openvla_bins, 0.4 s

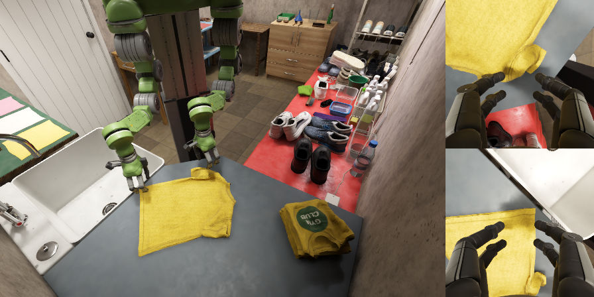R -326 141 862, 5 72 69, -17 -67 72, 50, tips 18 -33 147, 18 33 147, -18 33 147, -18 -33 147. L -67 49 912, 4 72 69, -62 -52 59, 50, tips 18 33 147, 18 -33 147, -18 -33 147, -18 33 146. Base. Camera 1621, -5 -72 -69

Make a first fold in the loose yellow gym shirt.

126 129 134 128 128 128 100 128 128 128 128 128 128 128 128 128 128 128 128 115 138 134 111 152 138 96 128 128 128 128 129 128 128 129 128 128 128 128 128 128 128
